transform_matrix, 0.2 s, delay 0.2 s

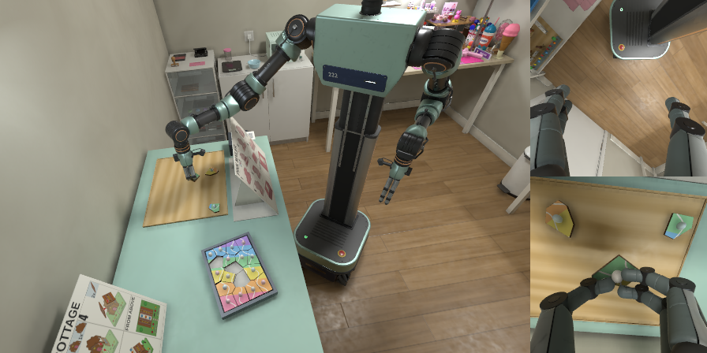R 536 -518 111, -1 0 -100, 66 75 0, 5, tips 0 -13 130, 12 11 131, -12 6 130. L 173 243 85, 0 -3 -100, -100 7 0, 126, tips 0 75 145, 12 -74 147, -12 -74 147. Base. Camera 1087 258 930, -59 -41 -69, -53 85 -5
right matrix: -0.753 0.658 -0.006 0.536 0.658 0.753 -0.001 -0.518 0.004 -0.005 -1.000 0.111; gripper: 0.005; thumb: 0.000 -0.013 0.130; index: 0.012 0.011 0.131; middle: -0.012 0.006 0.130
left matrix: -0.067 -0.998 -0.005 0.173 -0.997 0.067 -0.032 0.243 0.033 0.003 -0.999 0.085; gripper: 0.126; thumb: 0.000 0.075 0.145; index: 0.012 -0.074 0.147; middle: -0.012 -0.074 0.147
base: 0.000 0.000 0.000

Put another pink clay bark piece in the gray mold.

right matrix: -0.758 0.652 -0.002 0.534 0.652 0.758 0.004 -0.519 0.004 0.002 -1.000 0.112; gripper: 0.000; thumb: 0.000 -0.010 0.127; index: 0.012 0.007 0.130; middle: -0.012 0.005 0.130
left matrix: -0.067 -0.998 -0.002 0.171 -0.997 0.067 -0.031 0.241 0.031 0.000 -1.000 0.086
base: 0.026 0.024 0.084
